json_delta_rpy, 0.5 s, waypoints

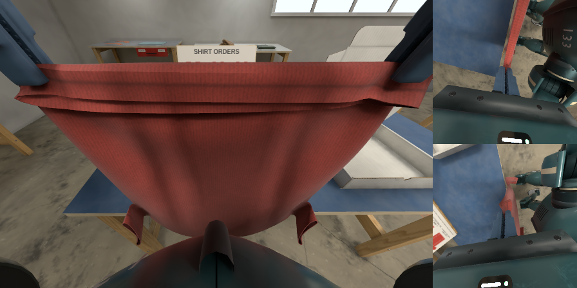R 245 -159 397, 13 0 -99, -99 -1 -13, 4. L 243 153 395, 11 1 -99, -99 -1 -11, 4. Base. Head 0 42. Camera 113 0 426, 74 0 -67, 0 -100 0

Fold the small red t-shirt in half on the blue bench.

{"right": {"position": {"x": -0.1, "y": -0.1, "z": 0.4}, "grip": 0.02}, "left": {"position": {"x": 0.0, "y": -0.1, "z": 0.4}, "grip": 0.01}, "base": {"forward": 36.0, "left": -2.2, "turn_left": 0.2}}
